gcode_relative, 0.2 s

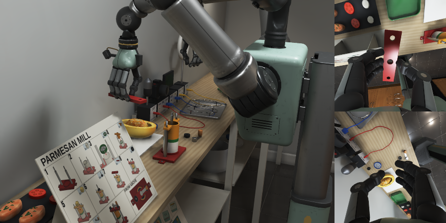R 456 -502 319, 0 1 -100, -90 44 0, 24, tips 0 -22 144, 23 20 146, 0 20 146, -23 19 146. L 479 117 320, 0 1 -100, -29 -96 0, 27, tips 0 22 144, 23 -22 146, 0 -22 146, -23 -22 146. Base. Camera -84 1351 697, 31 -90 -30, -94 -34 5

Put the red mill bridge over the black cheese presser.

T1 G91 G1 X-0.3 Y-0.3 Z0.0 A0.0 B0.0 C0.0 S23.8
T2 G91 G1 X-0.3 Y-0.2 Z0.2 A0.0 B0.0 C0.0 S12.1
M100 (base) 0.1 -17.7 -0.7
